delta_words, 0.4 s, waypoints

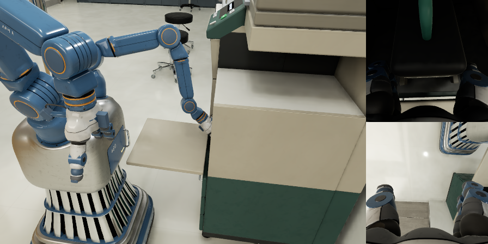R -197 386 476, 0 100 0, 15 0 99, 115, tips 0 -72 116, 15 70 117, -15 70 117. L 185 769 1073, 70 70 -11, -15 -1 -99, 115, tips 0 71 116, 14 -74 116, -15 -71 118. Camera 1330, 1 54 84, 100 -1 0

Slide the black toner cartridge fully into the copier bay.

R right 1 L left 9 up 1 away 3 tipaway 0 close 7t500490504i503507503m500500500
